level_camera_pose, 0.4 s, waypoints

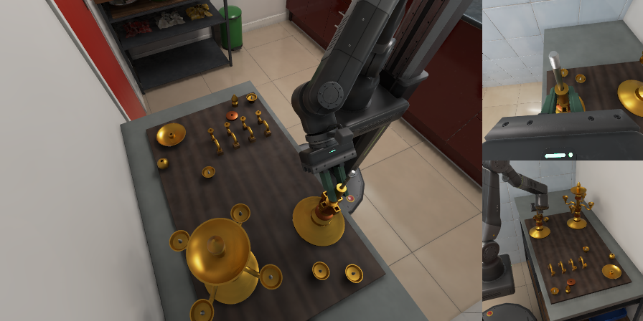R 202 510 229, 29 67 -68, -92 0 -39, 21. Base. Camera 1581, -4 84 54, 100 4 0
R551628307529567432408500461021 B500500500

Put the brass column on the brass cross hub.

R551630307529567431408500461043 B500500499
